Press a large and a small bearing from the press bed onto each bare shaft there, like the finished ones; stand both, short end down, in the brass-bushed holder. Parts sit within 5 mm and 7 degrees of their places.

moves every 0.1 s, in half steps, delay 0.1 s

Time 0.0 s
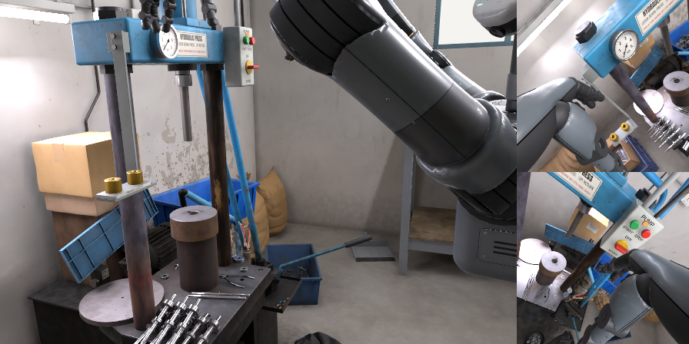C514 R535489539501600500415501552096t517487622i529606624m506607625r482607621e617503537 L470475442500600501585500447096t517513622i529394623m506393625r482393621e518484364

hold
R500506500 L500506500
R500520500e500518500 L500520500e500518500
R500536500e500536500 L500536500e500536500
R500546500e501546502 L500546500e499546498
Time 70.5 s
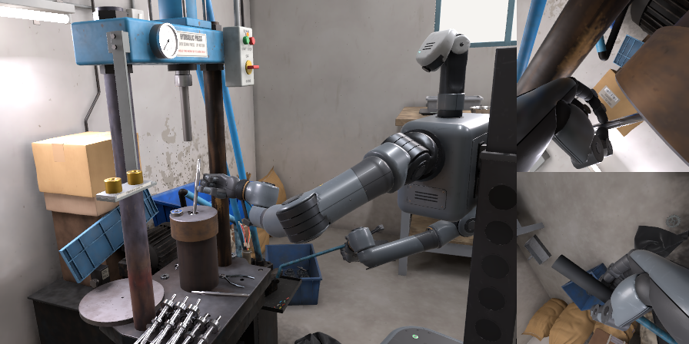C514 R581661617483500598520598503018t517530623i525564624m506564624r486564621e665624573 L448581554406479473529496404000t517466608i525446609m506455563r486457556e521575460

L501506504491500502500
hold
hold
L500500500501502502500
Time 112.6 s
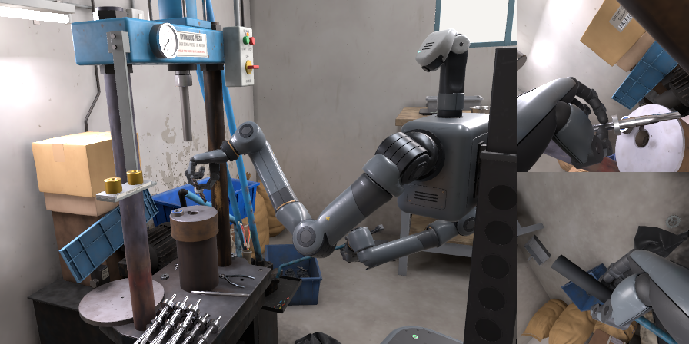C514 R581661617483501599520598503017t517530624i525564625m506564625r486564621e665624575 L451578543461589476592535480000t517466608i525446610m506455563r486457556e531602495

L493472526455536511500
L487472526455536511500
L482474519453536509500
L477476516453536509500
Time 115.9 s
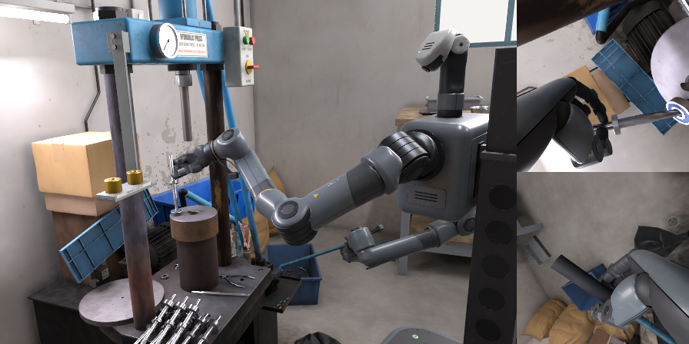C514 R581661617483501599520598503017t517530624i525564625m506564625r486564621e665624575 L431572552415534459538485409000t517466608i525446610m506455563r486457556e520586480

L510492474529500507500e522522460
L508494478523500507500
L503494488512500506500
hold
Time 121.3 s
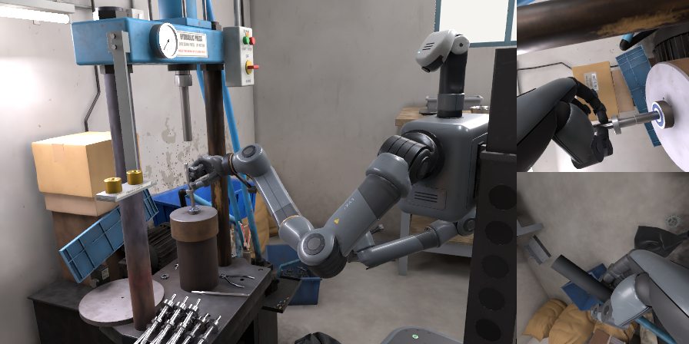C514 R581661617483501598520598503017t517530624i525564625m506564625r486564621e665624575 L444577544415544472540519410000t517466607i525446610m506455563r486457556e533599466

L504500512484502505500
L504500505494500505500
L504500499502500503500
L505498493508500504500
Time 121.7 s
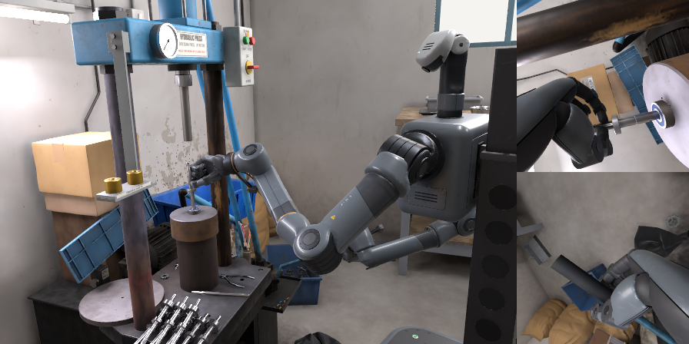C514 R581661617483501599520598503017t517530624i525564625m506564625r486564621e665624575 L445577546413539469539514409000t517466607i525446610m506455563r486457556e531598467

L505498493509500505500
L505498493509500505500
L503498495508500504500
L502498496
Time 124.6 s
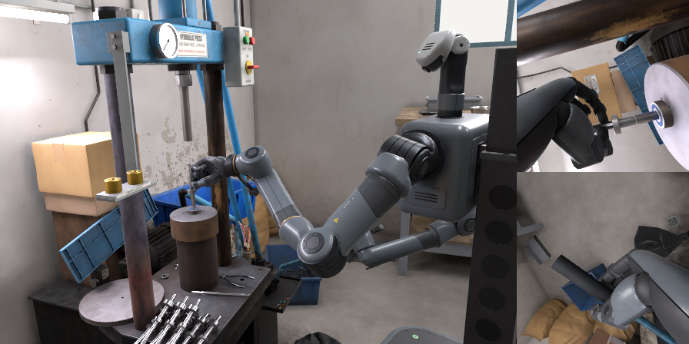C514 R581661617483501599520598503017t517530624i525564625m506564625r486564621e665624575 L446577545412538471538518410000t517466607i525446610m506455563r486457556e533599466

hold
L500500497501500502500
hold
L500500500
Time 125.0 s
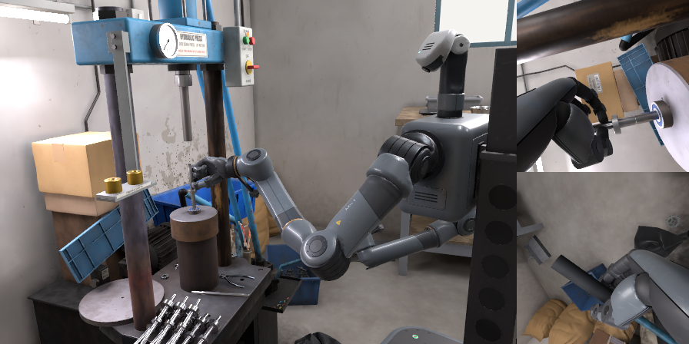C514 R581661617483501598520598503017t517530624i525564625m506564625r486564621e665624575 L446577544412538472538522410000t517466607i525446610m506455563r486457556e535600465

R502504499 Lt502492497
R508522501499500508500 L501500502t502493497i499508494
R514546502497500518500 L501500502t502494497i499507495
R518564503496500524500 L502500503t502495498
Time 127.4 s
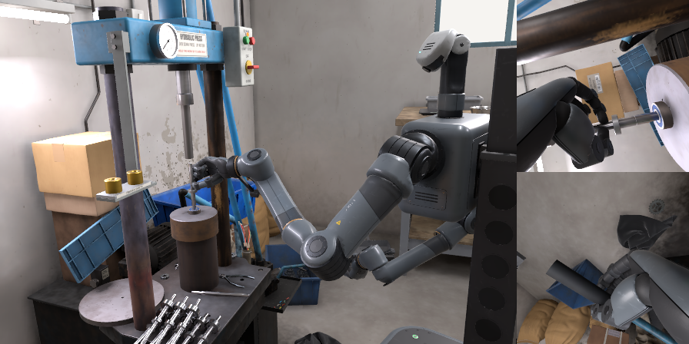C514 R585680618483500598494600498017t517530624i525564625m506564625r486564621e671623577 L446577545412538472538522410000t518467608i525447609m506455564r486457557e534600466

hold
hold
Rt502512497
hold
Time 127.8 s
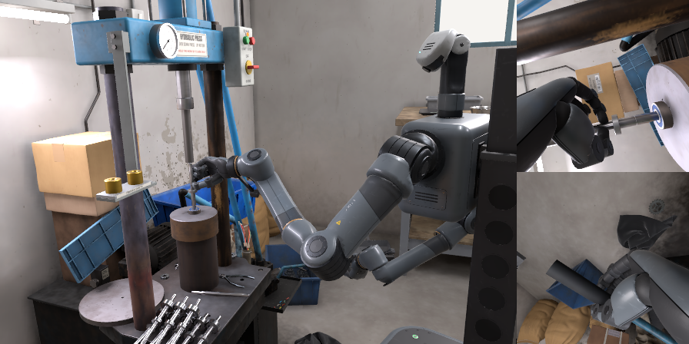C514 R585680618483500598494600498017t517530624i525564625m506564625r486564621e671623577 L446577545412538472538522410000t518467608i524447609m506455564r486457557e535600466

L500500503
hold
hold
hold
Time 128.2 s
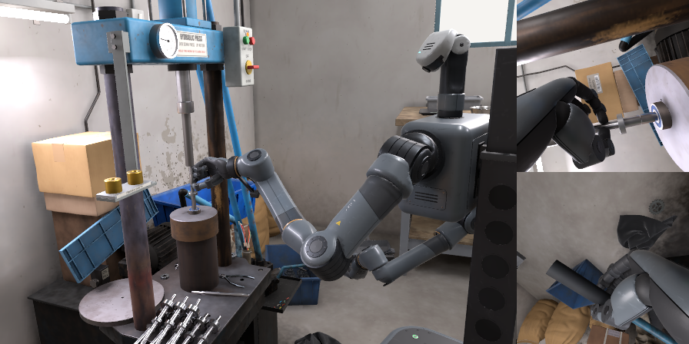C514 R585680618483500598494600498017t517530624i525564625m506564625r486564621e671623577 L446577545412538472538522410000t519468608i524447609m506455564r486457557e535600466

Lt499495498i500504498r500500501
hold
hold
hold
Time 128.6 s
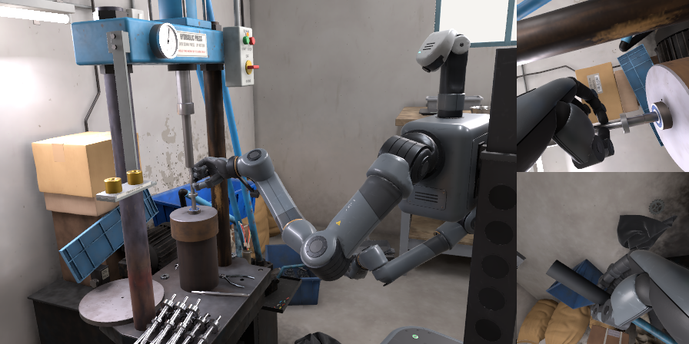C514 R585680618483500598494600498017t517530624i525564625m506564625r486564621e671623577 L446577545412538472538522410000t518467608i524447609m506455564r486457558e535600466

Rt502511497
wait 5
R503508500 Lt500498499i500502499
Lt500499500i500501500
Lt500501500i500499500
Lt500502500i500498500
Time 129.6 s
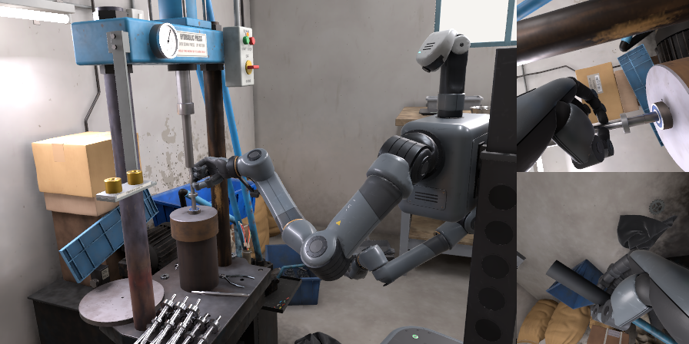C514 R585680618483500598494600498017t517530623i525564625m506564625r486564621e671623577 L446577545412538472538522410000t518468608i524447610m506455564r486457558e535600466

Lt500503500i500497500
Rt503511498 Lt500503500i500497500
Lt500503500i500497500
Lt500501500
Lt500498500i500496500m500501503r500501502
Lt499497500m500500505r500501505
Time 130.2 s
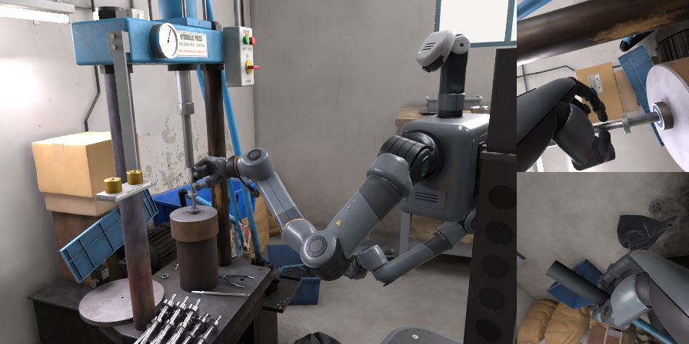C514 R585680618483500598494600498018t517529624i525564625m506564625r486564621e671623577 L446577545412538472538522410006t518472608i525443609m506455564r486457558e534600466

L500502500t499497499m500500506r500501505
Rt502512497 L499502498m500500506r500501505
Lm500501505r500501504
L499500498t500499500m500501504
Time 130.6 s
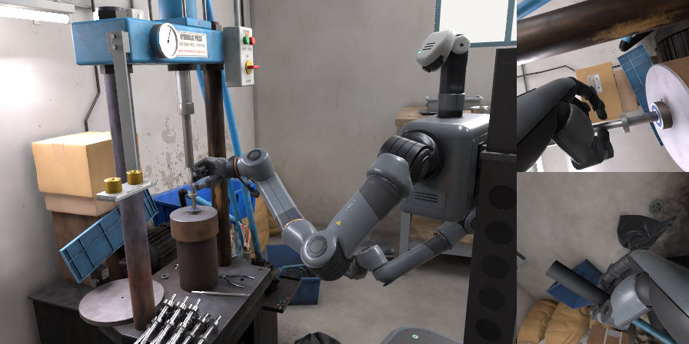C514 R585680618483500598494600498018t517529624i525564625m506564625r486564621e671623577 L446577544412538472538522410005t517469608i525439610m506456572r487459564e535600465

Lt500497500i499504499r500501502
Lt500495500i499506499
Lr500500501
Rt502512497 Lt500501500i499505500
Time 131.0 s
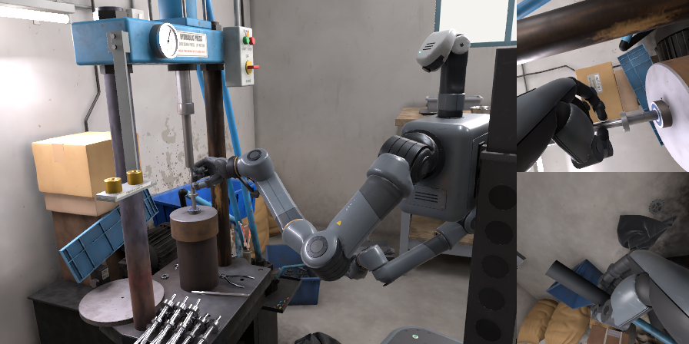C514 R585680618483500598494600498018t517530624i525564625m506564625r486564621e671623577 L446577544412538472538522410001t517467608i525443609m506457574r487460566e535600465

Lt501500499i500501499
Lt501496497i500504497m500500499r500500498
Lt501491496i499506495m500500497r500500497
Lt501491496i499507496
Lt501491497i499508496m500500497r500500497
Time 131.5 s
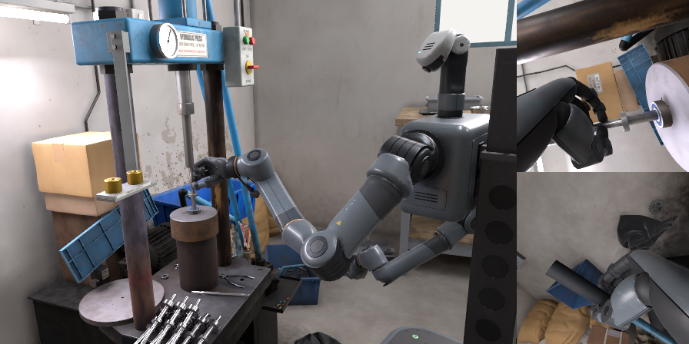C514 R585680618483500598494600498017t517530623i525564625m506564625r486564621e671623577 L446577544412538472538522410000t517465607i525445608m506456572r487460564e535600465

L498500501t501493498i499507497m500500497r500500497
Lt501496499i500504498m500500497
Lt501495498i500505497m500500497r500500497
Lt501494497i499506496m500500497
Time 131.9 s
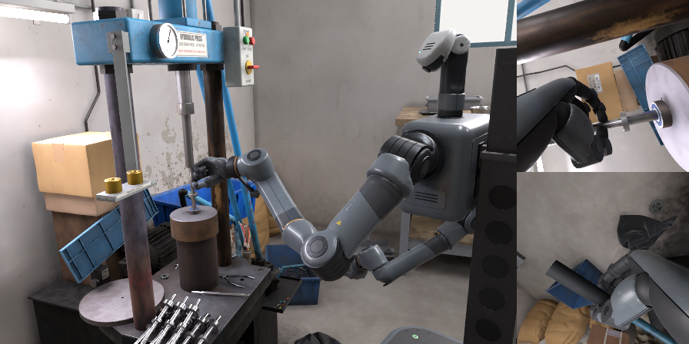C514 R585680618483500598494600498017t517530623i525564625m506564625r486564621e671623577 L446577544412538472538522410000t517465607i525445609m506456569r487460561e535600465

R503506500500500497500t501512498 Lt501492497i499508496m500500497r500500497
R500494500501500494500 Lt501491496i499509495m500500497r500499497
R497476500501500489500 Lm500500497
R490450498504500479500 Lm500499498
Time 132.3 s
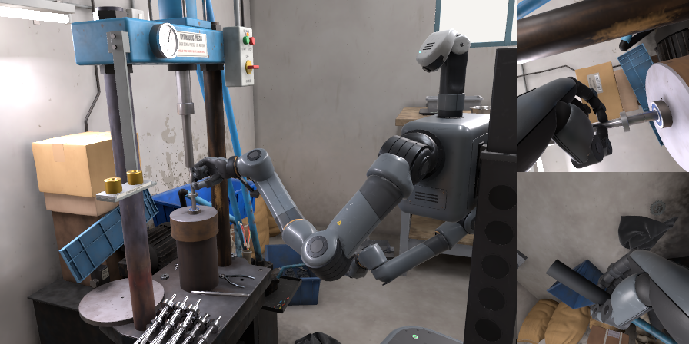C514 R585677618482501598498600499016t517531624i525564625m506564625r486564621e671623577 L446577544412538472538522410000t517465607i525445609m506456565r487459557e535600465

R483428498505502471500 Lr500499499
R476414496505502465500t501508498
R469410494507500464500
R461408493507500464500t500502499
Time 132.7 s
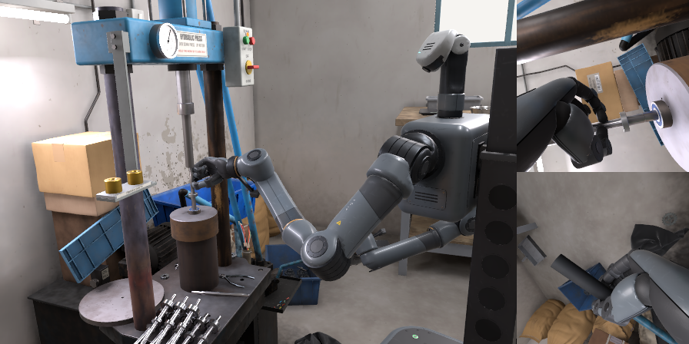C514 R580660617482501598522598503009t518538622i525564625m506564625r486564621e664624575 L446577544412538472538522410000t517465607i525446609m506455564r487458557e535600465

R458412493507502464500t499497500
R461422493507502471500t499492501i500495499
R469440494505502478500t499491502i499494499 Lt502492497i500507495r500499500
R479460496504500486500i499491498 Lt501495499i499505497m500499499
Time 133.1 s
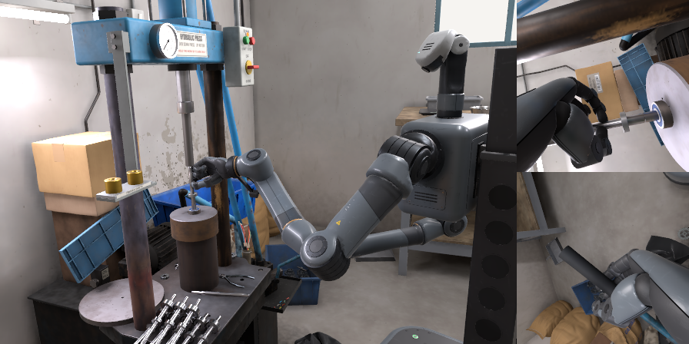C514 R573645616483501599543590506018t517533623i526571626m506564625r486564621e652624575 L446577544412538472538522410000t517465607i525445609m506455564r486458557e535600465

R490478498i499489498 Lt501496499i500504497
Ri499487497
R499492498i499486497
Ri499484497 L500498497
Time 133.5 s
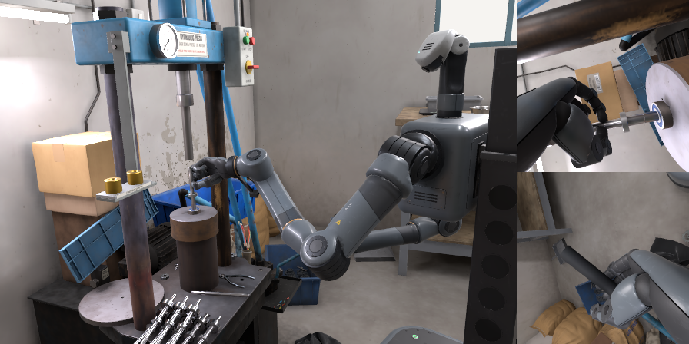C514 R572643616483500598544589507021t517530624i526571625m506564625r486564621e650624576 L446577544412538472538522410000t517465607i525445609m506454563r486457557e535600465

Ri499484497 L500494497e495492497
Ri499483497 L502486499
Ri499484496 L502478499
Ri499484496 L502474499t501495498i500505497
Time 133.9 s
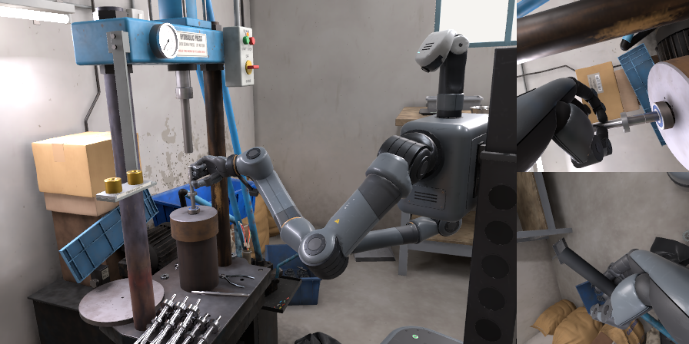C514 R572643616483500598544589508019t517530624i525567625m506564625r486564621e650624576 L446575545412538472538521410000t517465608i525445609m506454563r486457557e533599465

Ri499484496 L503472498i499506496
L503472498t501493497i499507496
Ri499485496 L502472496t501492497i499508495
L504474486500498500500t501491496i499509494
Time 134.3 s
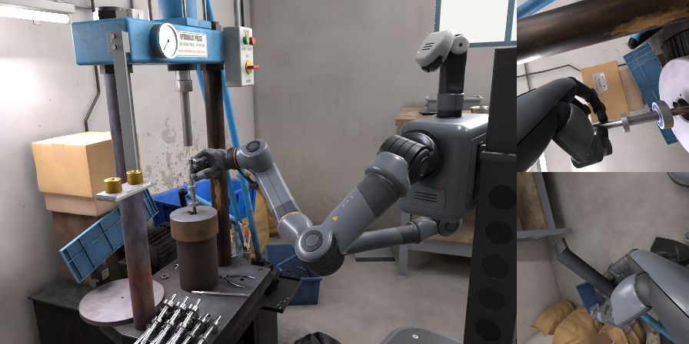C514 R572643616483500598544589508018t517530624i525565625m506564625r486564621e650624576 L446570544412538472538521410000t517465607i525445609m506454563r486457557e532597466

L509472473498494501500
L514468448496490501500t502490496i499510494
R502496499 L520466425496488501500
R506504498498500504500 L523462410494484502500
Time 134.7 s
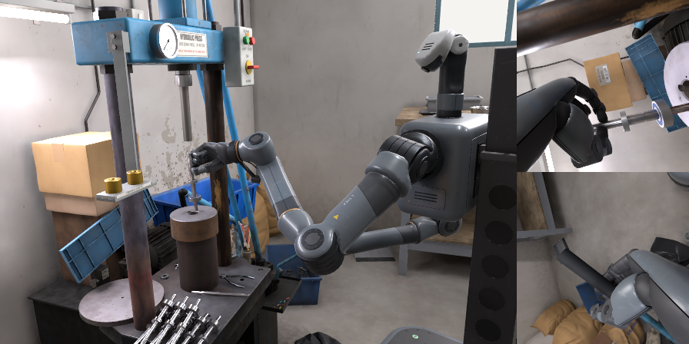C514 R572643616483500598544589508017t517530624i525564625m506564625r486564621e650624576 L449563534414537466543520412000t517465608i525445609m506454563r486457557e532595461

R513516500496500508500i499486496 L521458404493482501500
R522534502496500514500i499487496 L513452405494482499500
R531550503496500521500 L506450405494482499500
R532560502496500524500i499491497 L501446405493482498500
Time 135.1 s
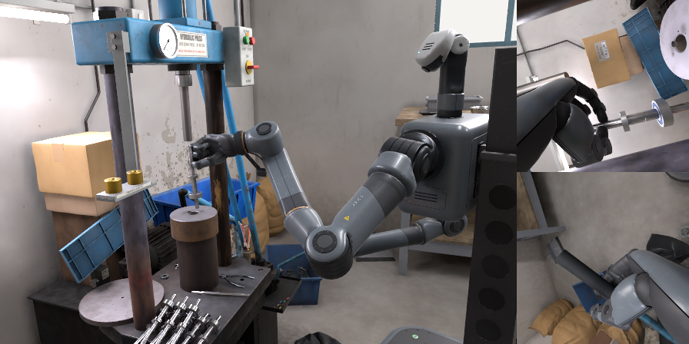C514 R576650617483500598534594506015t517530624i525558623m506564625r486564621e657624575 L452554513419534453554516417000t517465608i525445609m506454563r486457557e535592452

R530560502493500523500i499494498 L497444407496482495500
R524548501494500518500i500497499 L491438412498484494500
R517534499496500511500i500500499 L485436414499486493500
R509518498i500502500 L482432417501488494500
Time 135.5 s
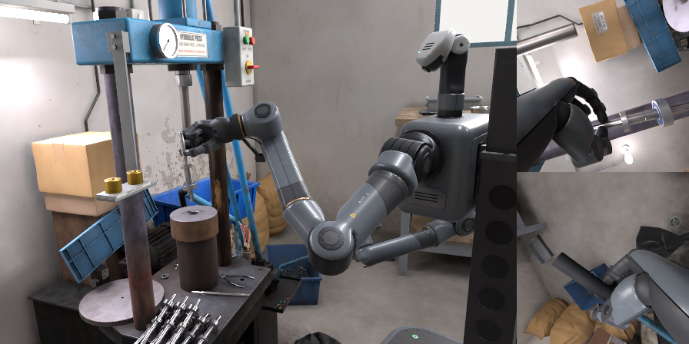C514 R581660617483500598520598504013t517530624i524556622m506564625r486564621e664624576 L451541493426537444564512424000t517465608i525445609m506454563r486457557e534587449

R504506499498500501500i500502500 L479432417503490495500
Ri500505502 L484434416505492496500
Ri501506502 L491436412505496496500
Ri500506502 L500436410504498499500
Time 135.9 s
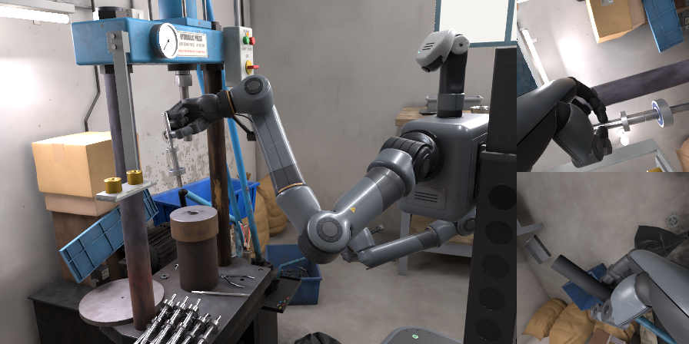C514 R581661617483501598520598503015t517530624i525560624m506564625r486564621e665624576 L448527475430541442568512427000t517465608i525445609m506454563r486457557e531581448

L506438408506500501500
L509440408505500503500
L507444410507502505500
L491450412505504506500
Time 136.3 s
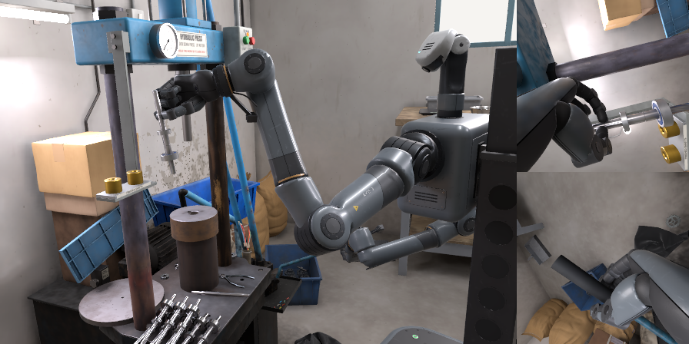C514 R581661617483501598520598503017t517530624i525563625m506564625r486564621e665624575 L450515455429543444567516427000t517465608i525445609m506454563r486457557e529576447

L471458416503506507500
L447468424502508509500
L433476436501508507500
L437486453499506506500
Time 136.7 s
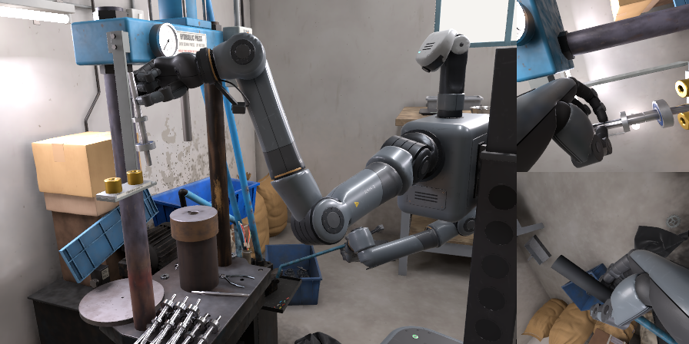C514 R581661617483501598520598503017t517530624i525563625m506564625r486564621e665624575 L439508438423540450561521424000t517465608i525445609m506454563r486457557e528570446

L449498472498504504500
L469506487
L488510497
L497506502498500501500
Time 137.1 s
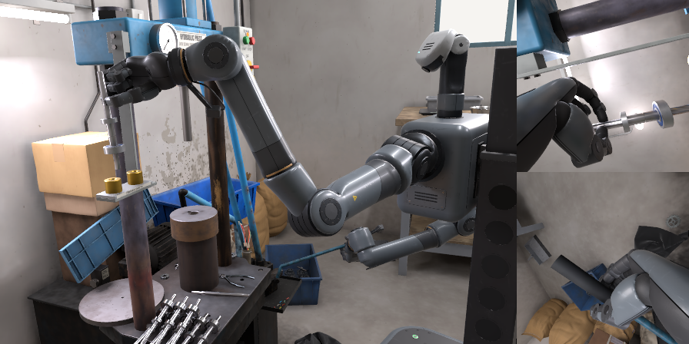C514 R581661617483501598520598503017t517530624i525563625m506564625r486564621e665624575 L432508434422539451559522422000t517465608i525445609m506454563r486457557e527568446

hold
hold
hold
hold
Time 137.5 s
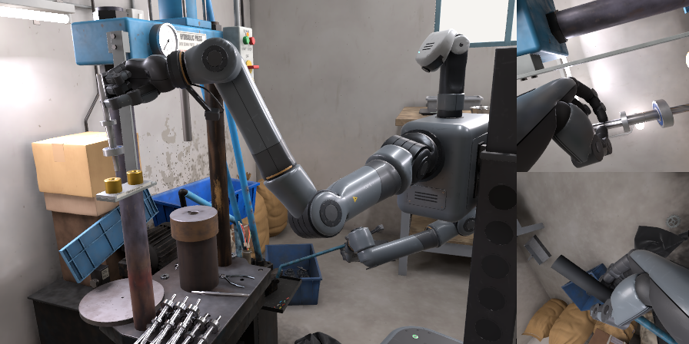C514 R581661617483501598520598503017t517530624i525563625m506564625r486564621e665624575 L432509434422538451559521422000t517465608i525445609m506454563r486457557e527568446

hold
L503498500
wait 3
L501500502500500503500
L500502503498500504500
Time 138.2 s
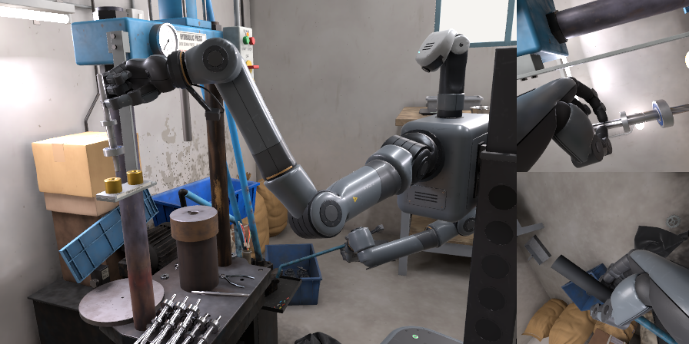C514 R581661617483501598520598503017t517530624i525563625m506564625r486564621e665624575 L432509434421537451559522422000t517465608i525445609m506454563r486457557e527569446

L498506504497500505500
L499508506498500507500
L499508506498500507500
L498506504497500505500i499511493
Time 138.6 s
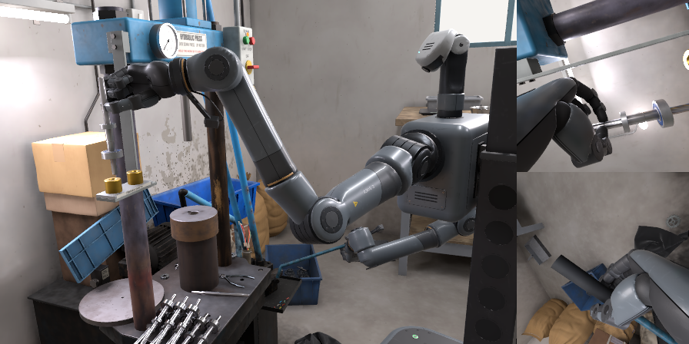C514 R581661617483501598520598503017t517530624i525563625m506564625r486564621e665624575 L431511435420534450558523422000t517465608i525445609m506454563r486457557e528572446

L498506501498500504500
L501506502
L501508502
L501508502
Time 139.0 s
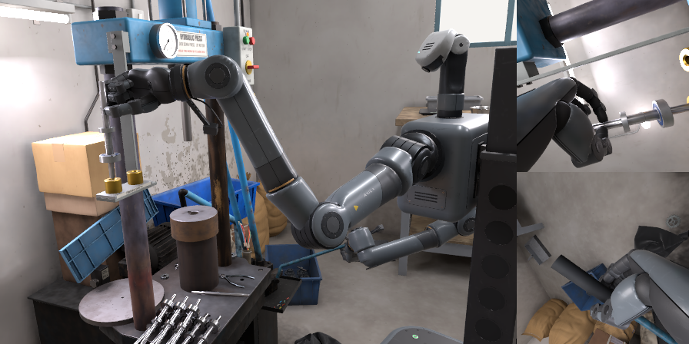C514 R581661617483501598520598503017t517530624i525563625m506564625r486564621e665624575 L431513435419531450558523422000t517465608i525445609m506454563r486457557e529575447

L500510500
L500498500
hold
hold
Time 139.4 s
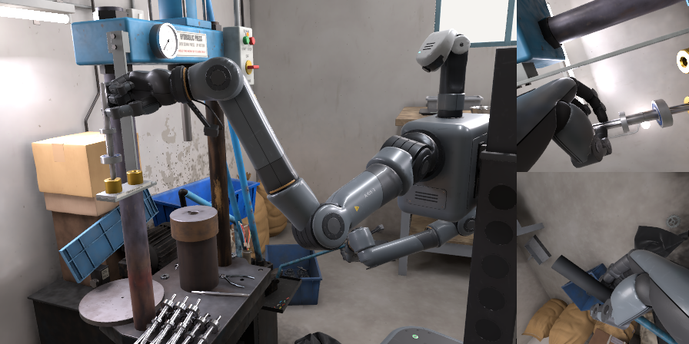C514 R581661617483501598520598503017t517530624i525563625m506564625r486564621e665624575 L431513435419531450558523422000t516465608i525445609m506454563r486457557e529575447

hold
hold
hold
L500496500
L500492500
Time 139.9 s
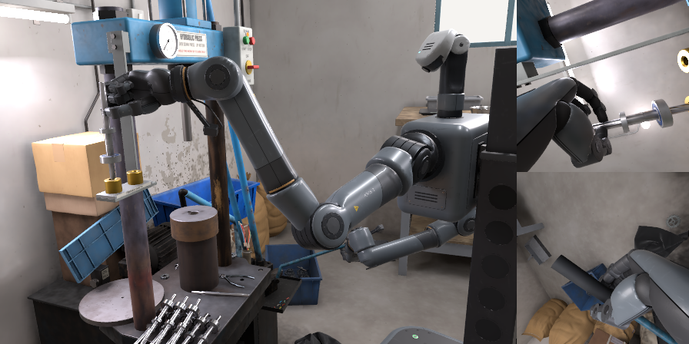C514 R581661617483501598520598503017t517530624i525563625m506564625r486564621e665624575 L431513435419531450558523422000t516465608i525445609m506454563r486457557e529575447

L501486502
L503484500
L503486500
L503488500
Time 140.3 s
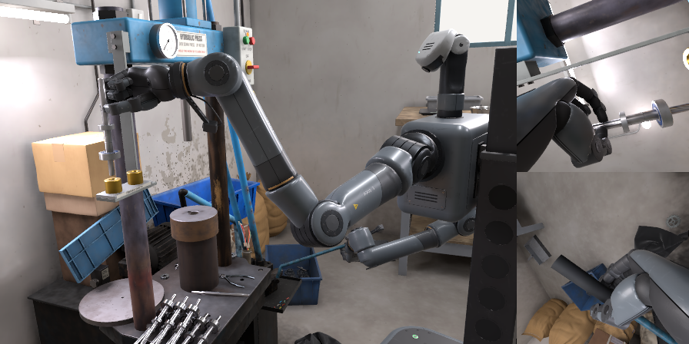C514 R581661617483501598520598503017t517530624i525563625m506564625r486564621e665624575 L431511435419531450558523422000t516465608i525445609m506454563r486457557e528574447

hold
hold
hold
L500500500
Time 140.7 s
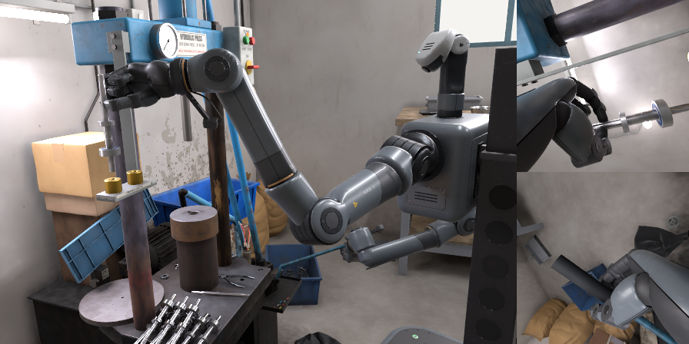C514 R581661617483501598520598503017t517530624i525563625m506564625r486564621e665624575 L431509435419531450558523422000t516465608i525445609m506454563r486457557e528573447

L500504500
L500508500497500500500
L500508500
L501508502
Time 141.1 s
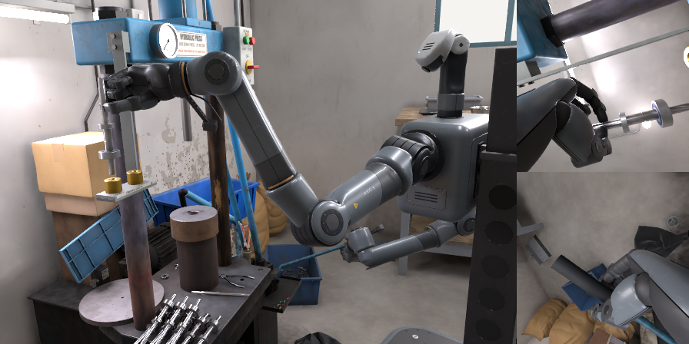C514 R581661617483501598520598503017t517530624i525563625m506564625r486564621e665624575 L430511435419531449558522421000t516465608i525445609m506454563r486457557e528574447

L501506502
L501506502
L500508500
L500510500
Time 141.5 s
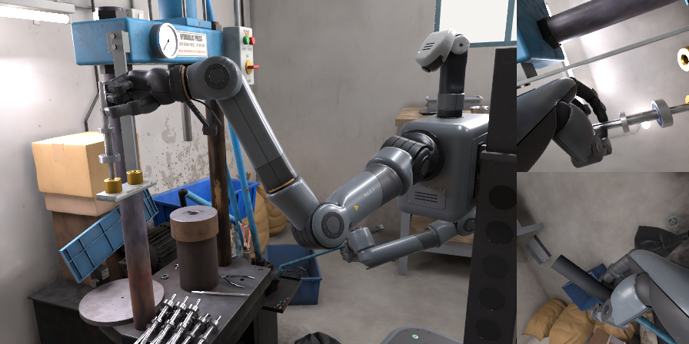C514 R581661617483501598520598503017t517530624i525563625m506564625r486564621e665624575 L430513435419531449558522421000t516465608i525445609m506454563r486457557e529575447

L501510502
L503508500
L503508500
L501510502
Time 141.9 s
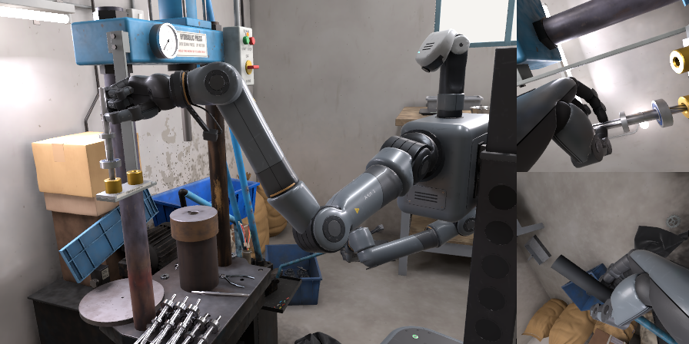C514 R581661617483501598520598503017t517530624i525563625m506564625r486564621e665624575 L431515435419531449558522422000t517465608i525445609m506454563r486457557e529577447

L500510500
L500510500
L501508502
L501508502
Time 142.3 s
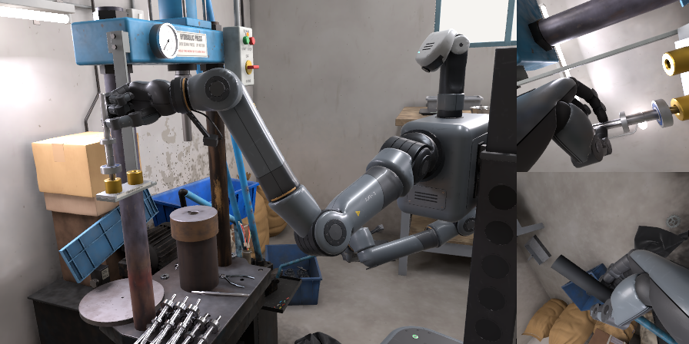C514 R581661617483501598520598503017t517530624i525563625m506564625r486564621e665624575 L430518435419531449558522422000t517465608i525445609m506454563r486457557e530579447

L503508500
L503508500
L501498502
Lt502491497i499511492
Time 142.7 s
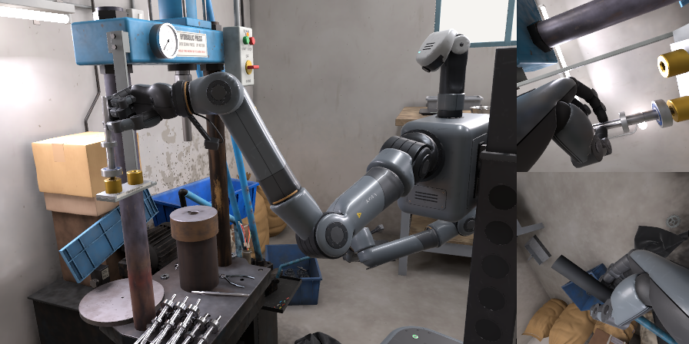C514 R581661617483501598520598503017t517530624i525563625m506564625r486564621e665624575 L431519435419531449558522422000t516465608i525445609m506454563r486457557e531580448

hold
hold
hold
L500498500
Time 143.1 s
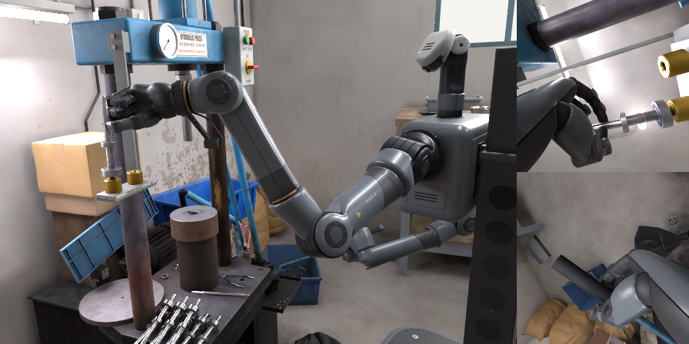C514 R581661617483501598520598503017t517530624i525563625m506564625r486564621e665624575 L431519435419531449558522422000t516465608i525445609m506454563r486457557e531580447

hold
Lt501496498i499505496
Lt500501500i500499500
hold
Lt500502500i500498500
Lt500502500i500498500
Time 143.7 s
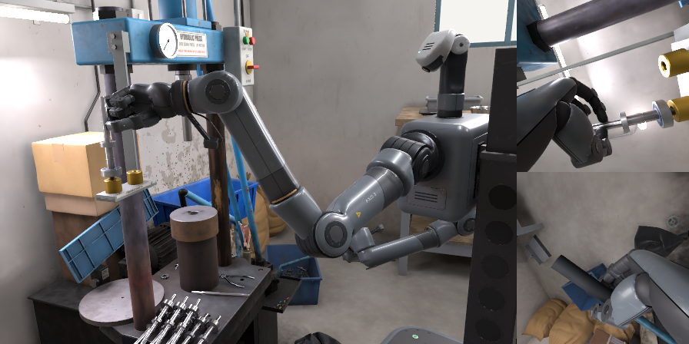C514 R581661617483501598520598503017t517530624i525563625m506564625r486564621e665624575 L431519435419531449558522422000t516466608i525444609m506454563r486457557e530580447

L500502500t500504500i500496500
Lt500508500i501490500m500501505r500502504
Lt501511501i501488500m500502507r500501505
Lm500501508r500501505
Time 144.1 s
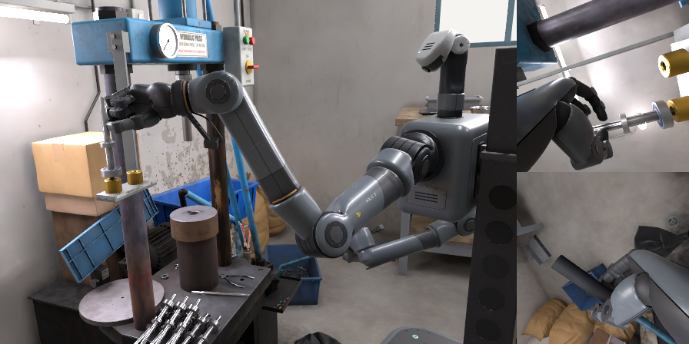C514 R581661617483501598520598503017t517530624i525563625m506564625r486564621e665624575 L431519435419531449558522422009t516472608i525437609m506455565r487458558e531580447

Lt501503500m500501507r500501505
Lm500500505r500501505
Lt500499499r500501504
L504498502
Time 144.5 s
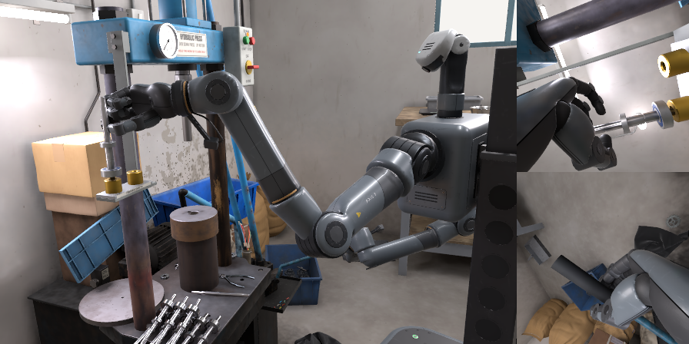C514 R581661617483501598520598503017t517530624i525563625m506564625r486564621e665624575 L431519435419531449558522422017t517477608i526431609m506457573r487459564e531580447

L508498504m500500501
L517496509
L525494516
L537490521
